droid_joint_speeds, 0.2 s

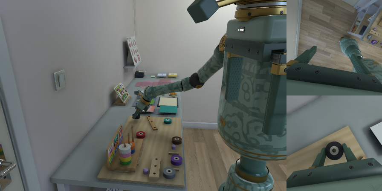R joints 22 41 -18 64 47 -56 39, 521 -525 57, 49 -20 -85, -38 -92 0, 52. L joints 17 138 -16 115 162 -91 32, 292 449 500, 0 0 -100, 0 -100 0, 110. Torso joints 451. Base. Camera 441 725 611, 2 -95 -31, -100 -1 -3

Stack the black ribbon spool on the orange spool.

[-0.29, 0.06, 0.09, 1.04, -0.17, -0.60, 0.70, 0.61, 0.00, 0.00, 0.00, 0.00, 0.00, 0.00, 0.00, 0.00, 0.000, 0.000, 0.000, 0.00]
